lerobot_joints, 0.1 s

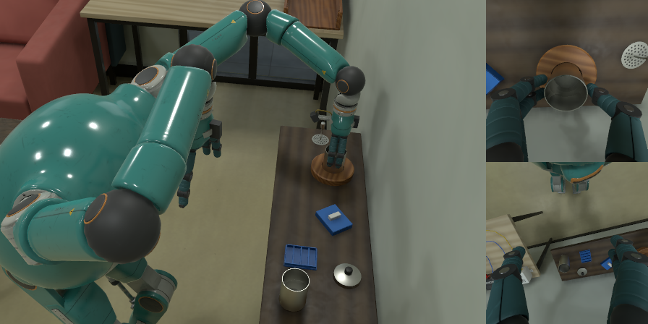R joints 151 54 -69 113 134 -98 8, 303 -31 296, 0 0 -100, 0 100 0, 126, tips 0 -75 146, 12 74 147, -12 74 147. L joints 137 88 -119 93 -69 74 120, 528 394 66, 0 0 -100, -10 100 0, 58, tips 0 38 145, 12 -38 147, -12 -38 147. Torso joints 378. Base. Camera 582 -670 950, -21 71 -67, 95 31 3
{"right_j1.pos": 151.1, "right_j2.pos": 54.1, "right_j3.pos": -68.9, "right_j4.pos": 112.6, "right_j5.pos": 133.7, "right_j6.pos": -97.9, "right_j7.pos": 8.3, "right_grip.pos": 100, "right_thumb_x.pos": 0.0, "right_thumb_y.pos": -74.9, "right_thumb_z.pos": 145.6, "right_index_x.pos": 11.5, "right_index_y.pos": 73.6, "right_index_z.pos": 146.7, "right_middle_x.pos": -11.5, "right_middle_y.pos": 73.6, "right_middle_z.pos": 146.7, "left_j1.pos": 137.3, "left_j2.pos": 87.5, "left_j3.pos": -119.5, "left_j4.pos": 92.6, "left_j5.pos": -68.9, "left_j6.pos": 73.7, "left_j7.pos": 119.8, "left_grip.pos": 46, "left_thumb_x.pos": 0.0, "left_thumb_y.pos": 37.6, "left_thumb_z.pos": 145.4, "left_index_x.pos": 11.5, "left_index_y.pos": -37.6, "left_index_z.pos": 146.6, "left_middle_x.pos": -11.5, "left_middle_y.pos": -37.7, "left_middle_z.pos": 146.7, "t1.pos": 377.9, "forward.pos": 0.0, "left.pos": 0.0, "turn_left.pos": 0.0}

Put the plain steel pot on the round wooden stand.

{"right_j1.pos": 151.2, "right_j2.pos": 54.1, "right_j3.pos": -68.9, "right_j4.pos": 112.6, "right_j5.pos": 133.7, "right_j6.pos": -97.9, "right_j7.pos": 8.3, "right_grip.pos": 100, "right_thumb_x.pos": 0.0, "right_thumb_y.pos": -74.9, "right_thumb_z.pos": 145.6, "right_index_x.pos": 11.5, "right_index_y.pos": 73.6, "right_index_z.pos": 146.8, "right_middle_x.pos": -11.5, "right_middle_y.pos": 73.6, "right_middle_z.pos": 146.8, "left_j1.pos": 137.6, "left_j2.pos": 87.6, "left_j3.pos": -119.4, "left_j4.pos": 92.6, "left_j5.pos": -68.9, "left_j6.pos": 74.0, "left_j7.pos": 119.9, "left_grip.pos": 49, "left_thumb_x.pos": 0.0, "left_thumb_y.pos": 40.7, "left_thumb_z.pos": 145.4, "left_index_x.pos": 11.5, "left_index_y.pos": -40.3, "left_index_z.pos": 146.7, "left_middle_x.pos": -11.5, "left_middle_y.pos": -39.8, "left_middle_z.pos": 146.7, "t1.pos": 377.9, "forward.pos": -0.1, "left.pos": 0.3, "turn_left.pos": 0.0}
